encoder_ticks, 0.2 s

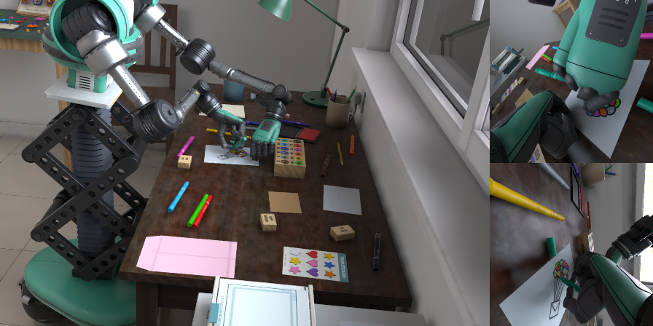R joints 45 13 -82 97 -11 -98 44, 431 -5 19, 20 -58 -79, 94 33 0, 0, tips 18 35 106, 19 55 107, 6 45 63, -10 43 56, -22 42 51. L joints 55 4 -48 46 72 -83 -91, 508 -10 -5, 1 2 -100, 43 90 2, 0, tips 17 -41 105, 20 -50 106, 7 -45 63, -10 -43 56, -22 -41 51. Torso joints 259. Base. Camera 477 -1621 780, -1 90 -44, 100 5 8
2557,2196,1110,3155,1926,929,2549,0,18,35,106,19,55,107,6,45,63,-10,43,56,-22,42,51,2676,2090,1505,2576,2870,1107,1018,0,17,-41,105,20,-50,106,7,-45,63,-10,-43,56,-22,-41,51,259,0,0,2048

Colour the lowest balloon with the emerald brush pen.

2559,2200,1113,3161,1929,927,2545,0,21,54,96,24,35,90,6,45,63,-11,43,55,-21,42,51,2675,2088,1503,2566,2868,1112,1012,0,20,-58,93,24,-35,95,7,-46,60,-10,-44,55,-22,-42,49,259,0,0,2048
